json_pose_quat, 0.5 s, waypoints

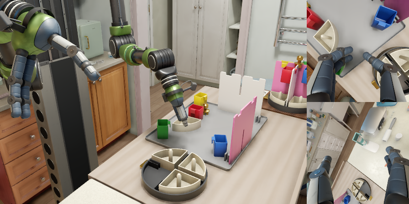R 631 -432 443, 65 -21 -73, -68 -59 -44, 126, tips 0 -75 146, 12 74 147, -12 74 147. L 524 108 119, 15 29 -94, 75 -65 -8, 24, tips 0 21 145, 12 -20 146, -12 -20 147. Base. Camera 1049 -656 629, -60 68 -43, 76 65 -3
{"right": {"position": [0.631, -0.432, 0.443], "rotation": [0.069, -0.814, 0.447, -0.364], "gripper": 0.126, "thumb": [0.000, -0.075, 0.146], "index": [0.012, 0.074, 0.147], "middle": [-0.012, 0.074, 0.147]}, "left": {"position": [0.524, 0.108, 0.119], "rotation": [0.104, -0.900, -0.403, -0.132], "gripper": 0.024, "thumb": [0.000, 0.021, 0.145], "index": [0.012, -0.020, 0.146], "middle": [-0.012, -0.020, 0.147]}, "base": [0.000, 0.000, 0.000]}

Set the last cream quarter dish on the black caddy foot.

{"right": {"position": [0.631, -0.431, 0.443]}, "left": {"position": [0.456, 0.226, 0.093], "rotation": [0.082, -0.822, -0.550, -0.123], "thumb": [0.000, 0.020, 0.145]}}
